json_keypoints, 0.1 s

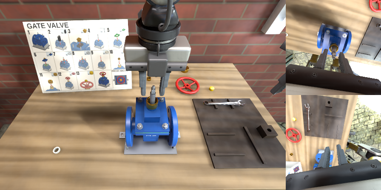R 300 -284 274, 0 0 -100, -94 -35 0, 20. L 343 -23 239, 0 0 -100, 0 -100 0, 33. Base. Head 0 49. Camera 118 0 475, 66 0 -75, 0 -100 0
{"right": {"points": [299.3, -284.0, 393.8, 318.3, -277.3, 273.8, 280.8, -291.1, 273.7]}, "left": {"points": [344.0, -23.9, 358.9, 343.3, -49.9, 238.8, 343.4, 2.9, 239.0]}, "base": [0.0, 0.0, 0.000], "head": [0.000, 0.849]}

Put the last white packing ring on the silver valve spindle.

{"right": {"points": [299.3, -283.9, 393.8, 318.3, -277.2, 273.8, 280.8, -291.0, 273.7]}, "left": {"points": [341.0, -6.8, 404.9, 339.2, -34.4, 284.9, 341.9, 21.3, 285.0]}}
